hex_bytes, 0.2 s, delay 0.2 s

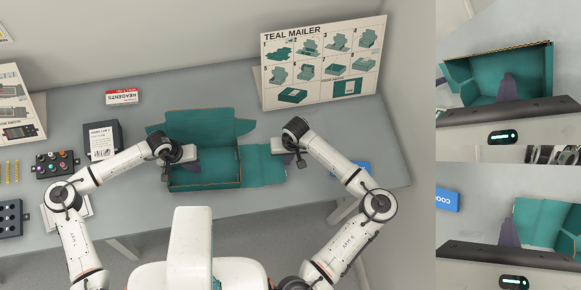R 229 1398 510, 4 100 0, -100 4 -7, 0. L -75 1411 485, 38 93 2, -93 38 -3, 0. Base. Camera 1427, 0 93 38, 100 0 0

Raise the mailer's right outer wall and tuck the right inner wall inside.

7F99737496AA7F2819FD5800800800800800800FFF800800800
